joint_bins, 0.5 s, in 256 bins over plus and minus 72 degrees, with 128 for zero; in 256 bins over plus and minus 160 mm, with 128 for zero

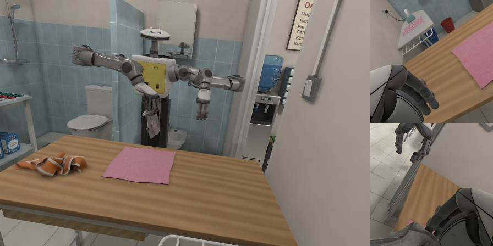R joints 94 32 -79 97 91 -47 9, 615 142 1021, 1 0 -100, 23 97 1, 8, tips 17 41 133, 24 65 135, 6 65 135, -11 59 132. L joints 15 86 -14 141 53 -76 67, 511 389 1001, 2 1 -100, -99 -11 -3, 32, tips 15 -27 134, 25 -75 135, 6 -75 136, -11 -76 131. Torso joints 686. Base. Camera 1542 387 1322, -94 -7 -34, -11 99 10

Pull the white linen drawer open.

119 152 135 139 144 122 100 0 128 128 128 128 128 128 128 128 128 128 128 128 157 94 91 129 100 104 136 77 128 128 128 128 128 128 128 128 128 128 128 128 129 128 128 128
